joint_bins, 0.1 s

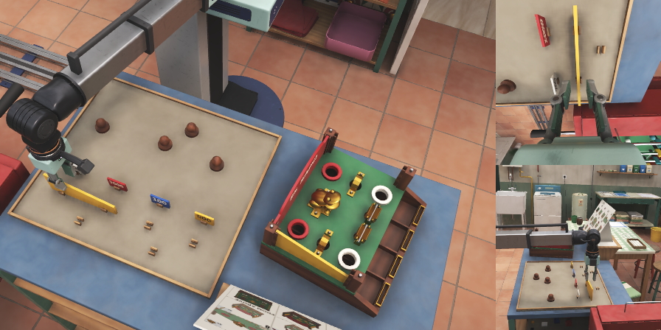R joints 100 95 191 191 0 -95 -100, -100 -825 110, 0 0 -100, -1 -100 0, 28. Torso joints 628. Base. Camera 468 -1203 1147, -16 48 -86, 93 37 4

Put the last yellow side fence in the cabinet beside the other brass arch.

127 126 127 127 128 130 129 74 128 128 128 128
